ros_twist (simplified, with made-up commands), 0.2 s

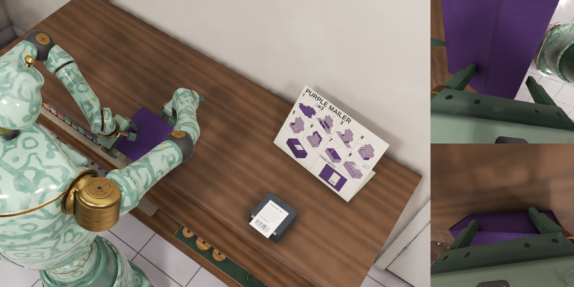R 561 -48 56, 1 30 -95, -5 -95 -30, 110. L 381 34 101, 31 -2 -95, -95 4 -31, 110. Base. Camera -230 -734 1493, 47 30 -83, 56 -83 2

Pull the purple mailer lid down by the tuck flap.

right_twist: {linear: {x: 0.000, y: 0.000, z: 0.000}, angular: {x: 0.00, y: 0.00, z: 0.00}}
right_gripper: {position: 0.110}
left_twist: {linear: {x: -0.008, y: -0.001, z: 0.130}, angular: {x: 0.00, y: 0.12, z: 0.01}}
left_gripper: {position: 0.110}
cmd_vel: {linear: {x: 0.000, y: 0.000}, angular: {z: 0.00}}
